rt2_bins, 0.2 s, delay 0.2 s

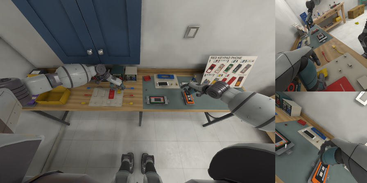R 544 -413 96, -1 0 -100, 98 18 -1, 0, tips 44 96 117, 40 136 150, 7 50 80. L 602 200 47, -5 -1 -100, -3 100 -1, 19, tips 24 -31 133, 25 -86 136, 9 -54 93. Base. Head 2 56. Camera 110 3 758, 56 2 -83, 3 -100 0

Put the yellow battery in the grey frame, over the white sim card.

0 128 128 128 128 128 128 254 128 128 128 128 128 128 128 128 128 128 128 128 128 128 128 214 128 128 128 128 128 128 128 128 128 128 128 128 128 128
